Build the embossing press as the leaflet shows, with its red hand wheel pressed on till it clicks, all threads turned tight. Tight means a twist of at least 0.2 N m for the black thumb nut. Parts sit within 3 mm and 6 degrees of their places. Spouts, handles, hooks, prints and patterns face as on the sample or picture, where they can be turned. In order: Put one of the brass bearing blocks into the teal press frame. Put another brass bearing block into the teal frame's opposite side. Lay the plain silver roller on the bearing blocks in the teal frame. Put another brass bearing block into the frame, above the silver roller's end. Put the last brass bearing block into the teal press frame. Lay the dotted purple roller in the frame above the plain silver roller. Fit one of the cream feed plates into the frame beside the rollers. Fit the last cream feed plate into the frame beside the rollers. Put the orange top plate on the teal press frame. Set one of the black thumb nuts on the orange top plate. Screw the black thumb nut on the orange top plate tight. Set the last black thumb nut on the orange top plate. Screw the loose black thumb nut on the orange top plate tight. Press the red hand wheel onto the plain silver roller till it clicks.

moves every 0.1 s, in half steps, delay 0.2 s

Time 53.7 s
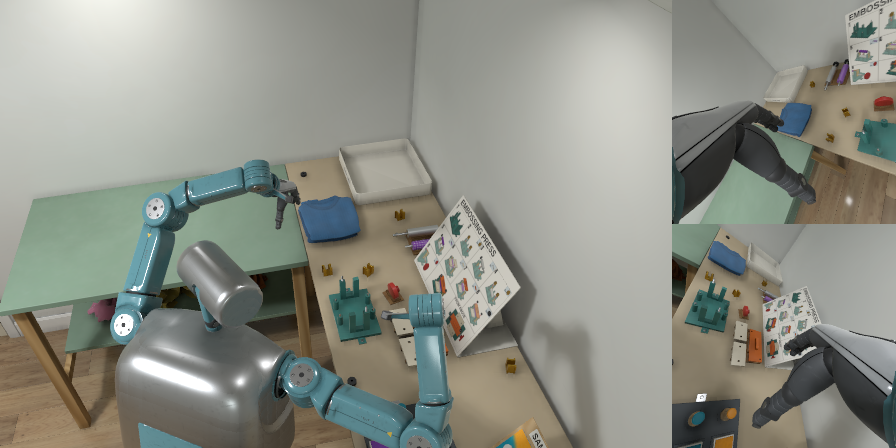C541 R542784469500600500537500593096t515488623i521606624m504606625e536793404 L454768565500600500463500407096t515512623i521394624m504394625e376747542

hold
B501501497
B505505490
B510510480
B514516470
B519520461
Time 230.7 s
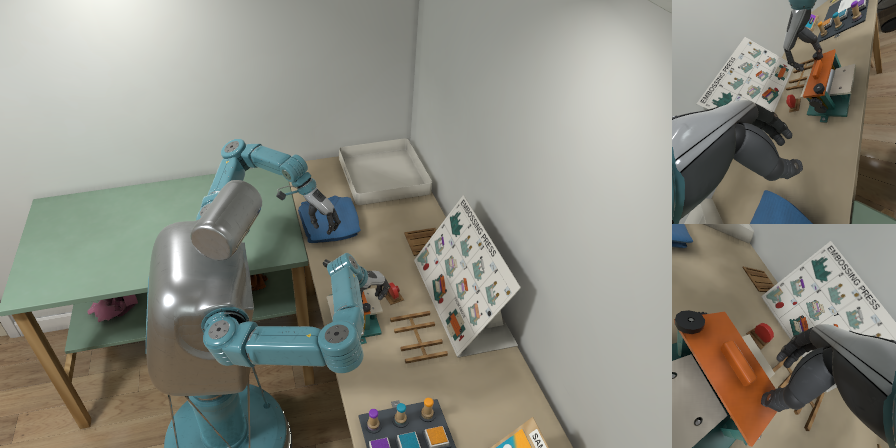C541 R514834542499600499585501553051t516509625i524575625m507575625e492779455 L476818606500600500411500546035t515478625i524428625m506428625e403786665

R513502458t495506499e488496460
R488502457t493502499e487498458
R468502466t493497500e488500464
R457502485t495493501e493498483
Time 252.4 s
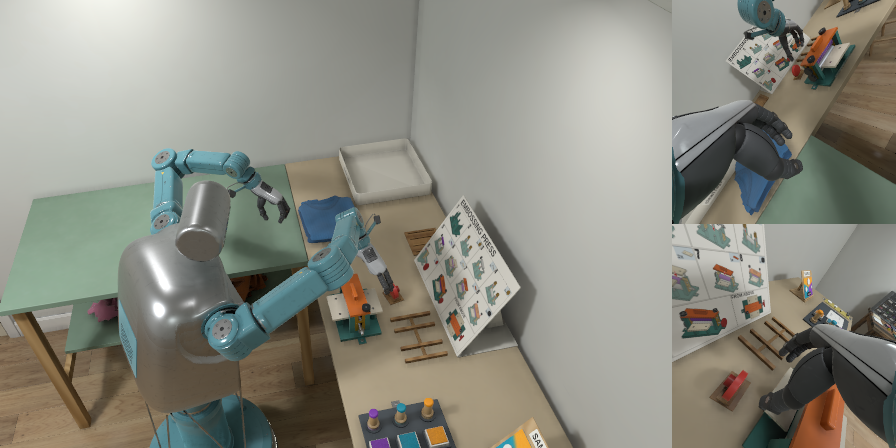C541 R523834561522597511538502407068t516505625i524588626m506588626e485771512 L434818620500600500401500516035t515478625i524428625m506428625e346786653

R508528509503506498500
R503520501
R500512500
R500508500
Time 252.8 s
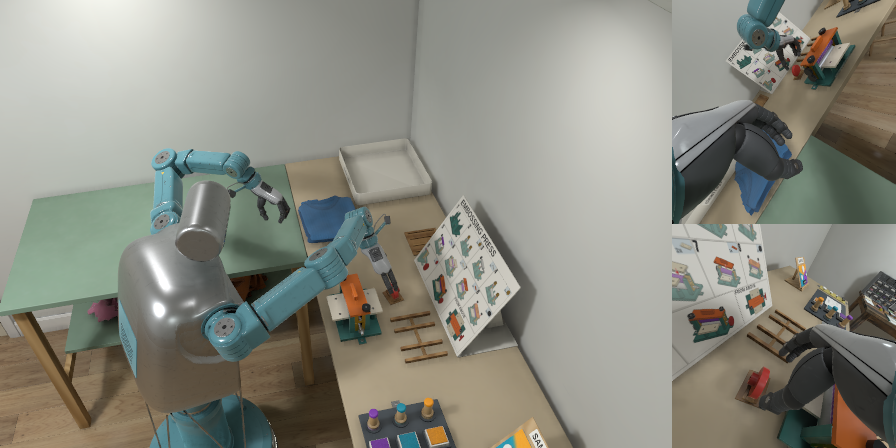C541 R528841567525596511526504404068t516505625i524588626m506588626e482780521 L434818620500600500401500516035t515478625i524428625m506428625e346786653

hold
hold
hold
R503508501e504514499
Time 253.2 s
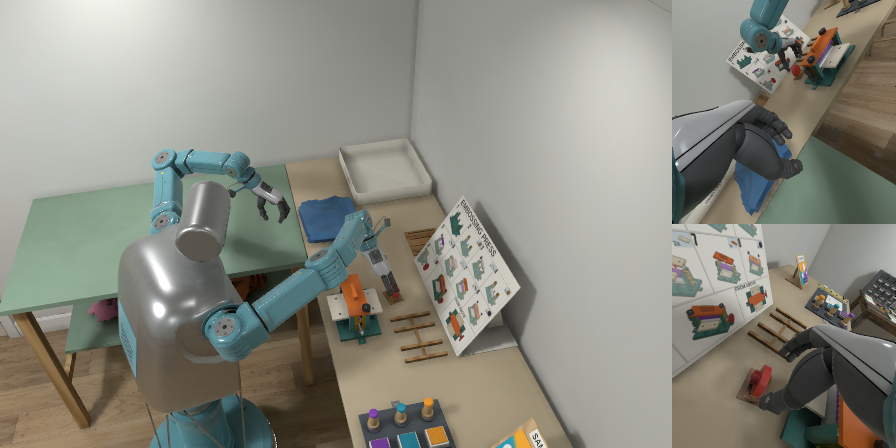C541 R528843567526596511526504404068t516505625i524588626m506588626e482781521 L434818620500600500401500516035t515478625i524428625m506428625e346786653

R508518502499500503500e503528505
R511530502e503538508
R511536505498500501500e496540512
R509538503e496540512
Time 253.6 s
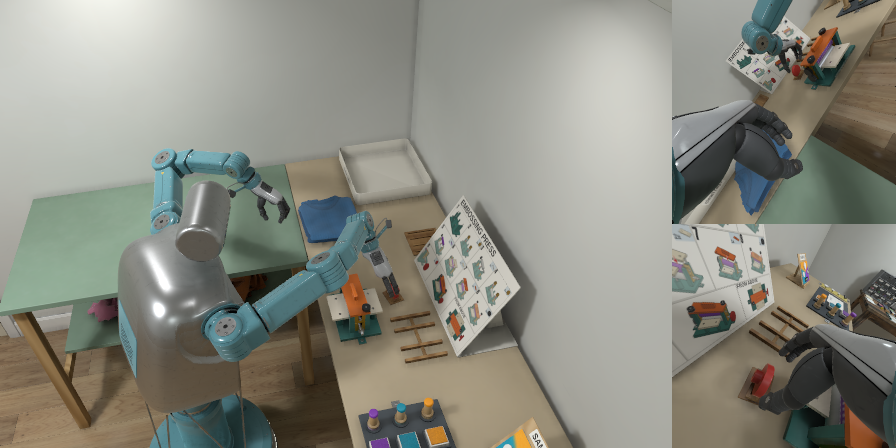C541 R529845567525596511526505404068t516505625i524588626m506588626e482784521 L434818620500600500401500516035t515478625i524428625m506428625e346786653

R508532504500500500500e497536507
R506524501e499526503
R504516502e498518504
R503508501e498512501
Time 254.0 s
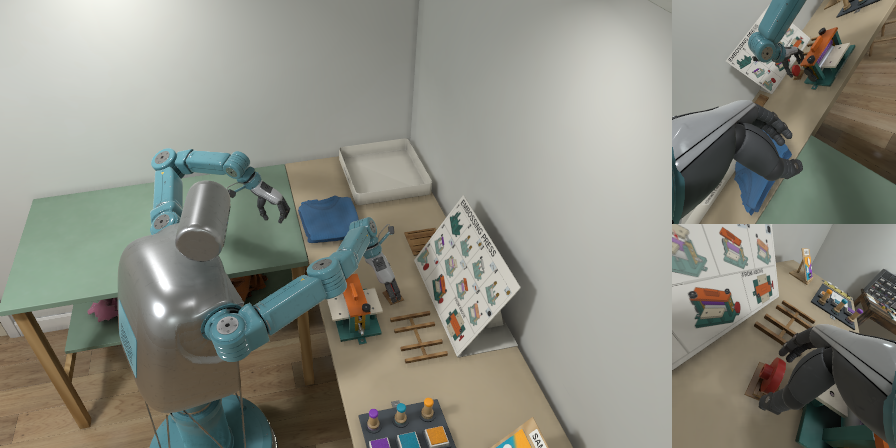C541 R531852568524597511526504404068t516505625i524588626m506588626e482793523 L434818620500600500401500516035t515478625i524428625m506428625e346786653

R500506500e500510500
hold
hold
hold
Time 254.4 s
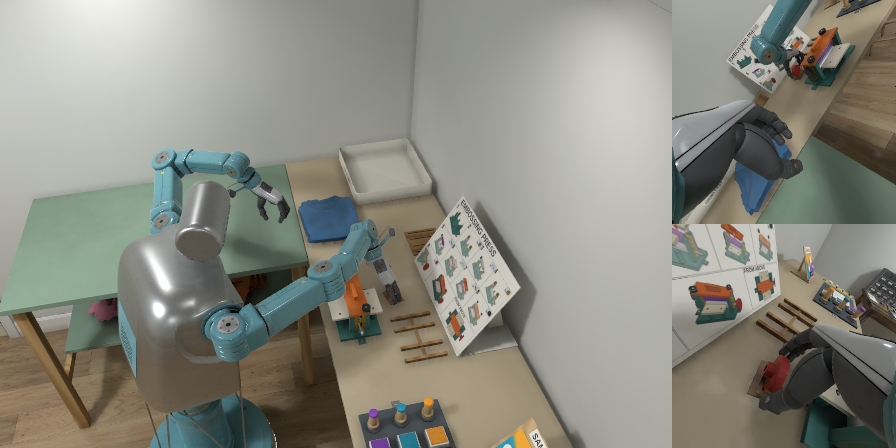C541 R531854568524596511526504404068t516505625i524588626m506588626e481796524 L434818620500600500401500516035t515478625i524428625m506428625e346786653

Rt500502500i500499500m500497500
Rt500504500i500497500m500495500
Rm500495500
Rt499504500i500497500m500495500
Rt499503500i500497500m500495500
Rt500504500i500497500m500495500
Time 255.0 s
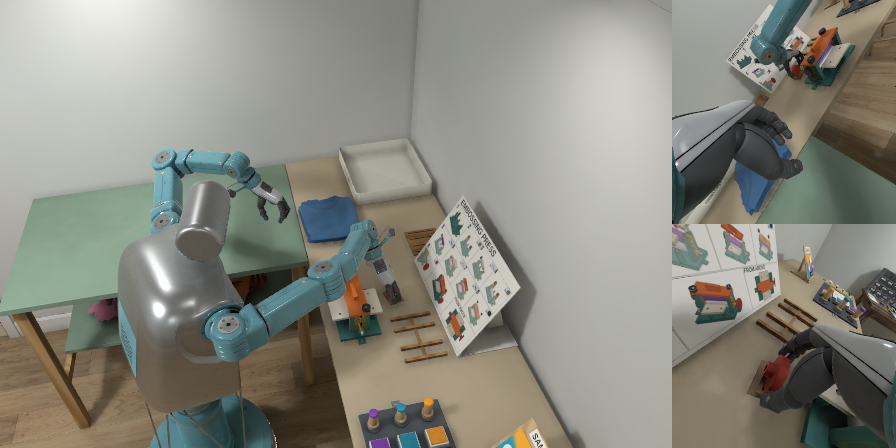C541 R531854568524596511526504404062t516508625i524585626m506584626e481796524 L434818620500600500401500516035t515478625i524428625m506428625e346786653

Ri500496500m500495500
Rt500504500i500496500m500494500
Rt500504500i500495500m500494500
Rt500499500i500494500m500494500
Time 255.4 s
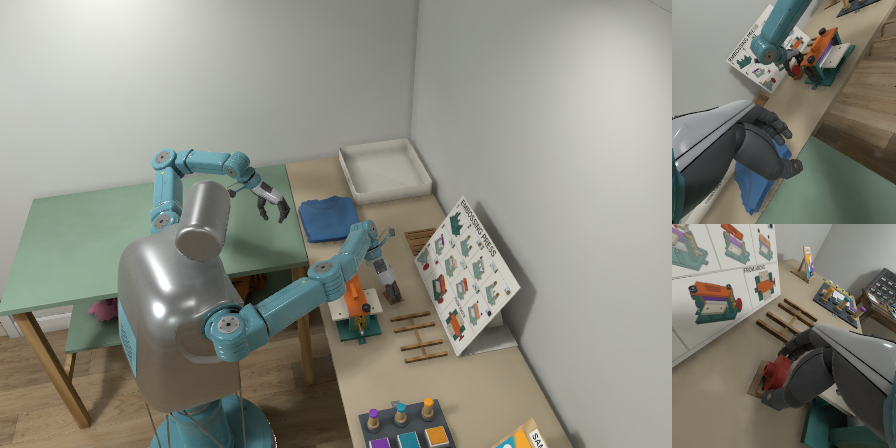C541 R531854568524596511526504404053t515512625i524582626m506578626e481796524 L434818620500600500401500516035t515478625i524428625m506428625e346786653

Ri500499500m500494500
Rm500494500
Rm500494500
Rm500494500
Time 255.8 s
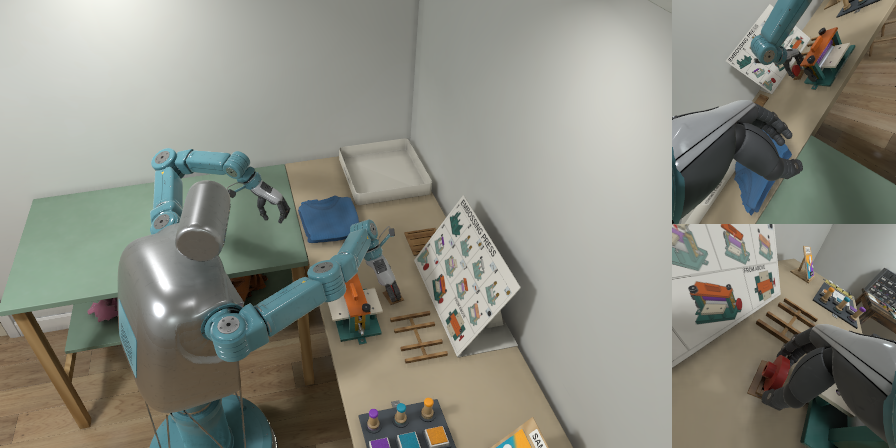C541 R531854568524596511526504404048t515511625i524578626m506570626e481796524 L434818620500600500401500516035t515478625i524428625m506428625e346786653

Rm500494500
Rm500494500
Rm500494500
Rm500494500
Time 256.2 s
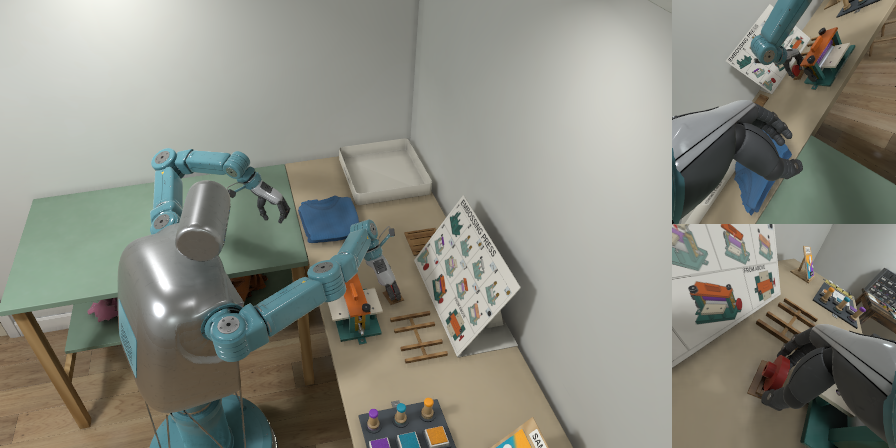C541 R531854568524596511526504404045t515511625i524579626m506563626e481796524 L434818620500600500401500516035t515478625i524428625m506428625e346786653

Rm500494499
Rm500494499
Rt500506499i499496499m500498498
Rt501514499i499493499m500496498
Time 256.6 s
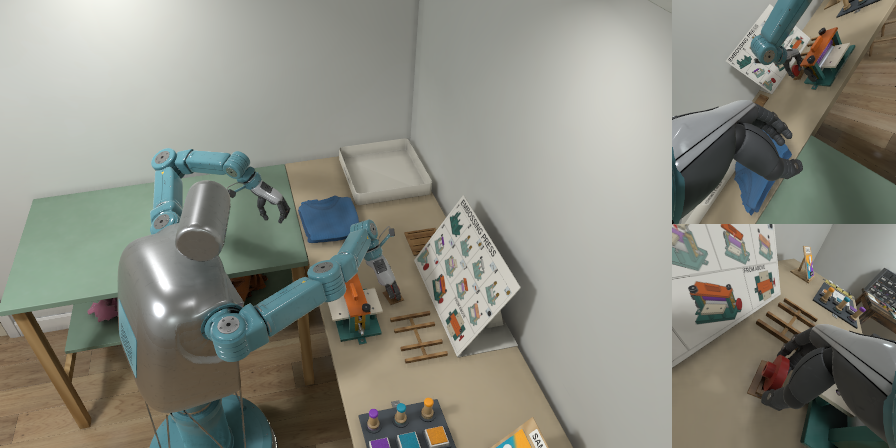C541 R531854568524596511526504404042t515511625i524579626m506556626e481796524 L434818620500600500401500516035t515478625i524428625m506428625e346786653

Rt501517498i499491499m499495497
Rt501518497i499490498m499494497
Rt502519497i499487498
Ri498485498
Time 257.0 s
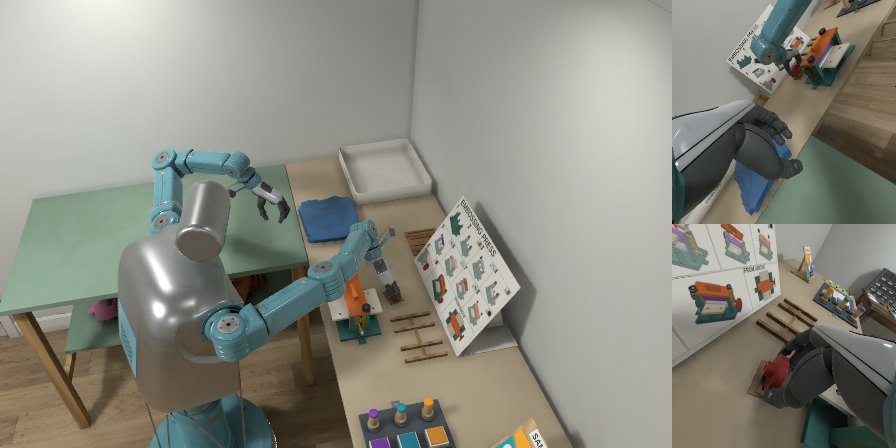C541 R531854568524596511526504404035t515515624i524579626m506551623e481796524 L434818620500600500401500516035t515478625i524428625m506428625e346786653

Rt502519496i498482497m500498500
Rt502520496i498481497m500498501
R500490500
R500474500
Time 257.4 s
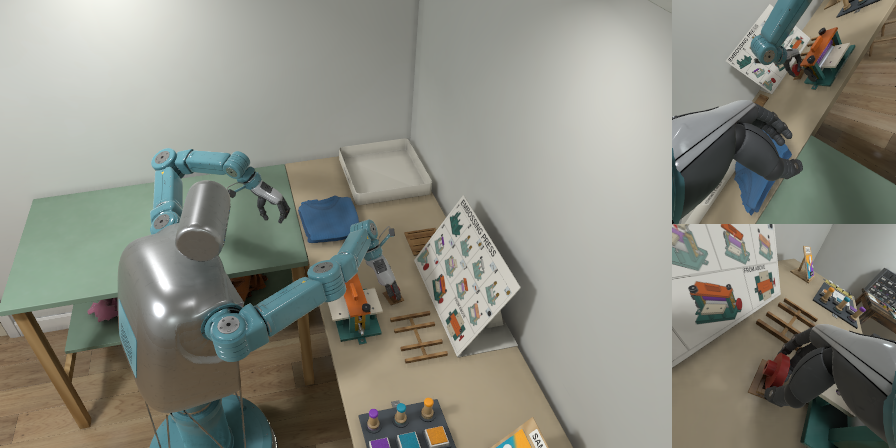C541 R531854568524596511526504404032t514517624i524580626m505547622e481796524 L434818620500600500401500516035t515478625i524428625m506428625e346786653

R497452492500496500500
R493438483500488500500
R488442467498478501500t504522495i497480496m500499499
R483454456497468502500t504525494i497478496m500498499
